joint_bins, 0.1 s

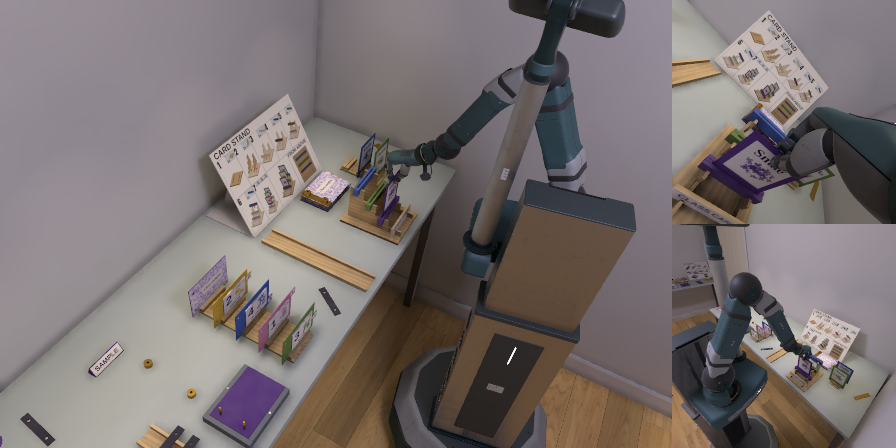R joints -70 20 134 -20 -7, 212 456 183, 12 12 -99, 24 96 15, 0, tips 16 40 124, 21 52 126, 5 54 125. Torso joints 687. Base. Camera -1163 285 1279, 70 17 -69, 30 -95 7

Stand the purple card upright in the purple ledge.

128 128 128 128 128 0 127 124 129 128 131 129 128 130 129 128 128 128 128
